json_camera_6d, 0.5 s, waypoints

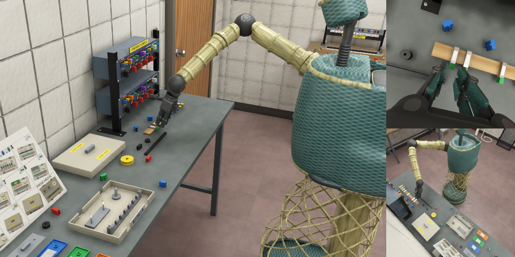R -160 -37 2020, -35 77 54, 35 -43 83, 25. Base. Camera 1851, 4 -89 -46
{"arm": {"position": [-0.160, -0.037, 2.020], "rotation": [-0.869, -0.479, 0.122, 0.353, -0.429, 0.831], "gripper": 0.025}, "base": [0.000, 0.000, 0.000]}

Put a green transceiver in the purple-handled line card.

{"arm": {"position": [-0.166, -0.005, 2.039], "rotation": [-0.869, -0.479, 0.122, 0.353, -0.429, 0.831], "gripper": 0.025}, "base": [0.000, 0.000, 0.000]}
